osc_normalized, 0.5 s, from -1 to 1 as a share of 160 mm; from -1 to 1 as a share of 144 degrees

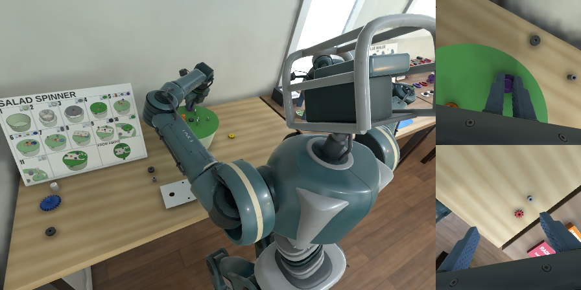R 360 -293 203, 0 0 -100, 87 -50 0, 87. L 633 101 138, 40 11 -91, 25 -97 -1, 12. Base. Camera -164 407 695, 63 -38 -68, -44 -89 9

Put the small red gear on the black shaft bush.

[-0.002, -0.003, -0.008, 0.001, -0.001, -0.010, 0.14, 0.003, 0.002, 0.033, 0.000, -0.001, 0.000, 0.58, 0.000, 0.000, 0.000]
